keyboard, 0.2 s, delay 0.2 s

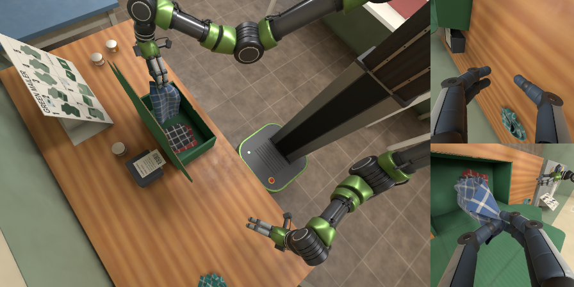R -120 627 432, 31 69 -65, 53 -69 -49, 0, tips 0 -8 147, 12 4 148, -12 5 148. L 246 801 -50, -61 74 28, 67 67 -31, 39, tips 0 29 146, 12 -27 147, -12 -28 147. Base. Camera 934, 11 94 32, 99 -12 0

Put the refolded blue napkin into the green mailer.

R> d4 f12 s5 i1 L> x1
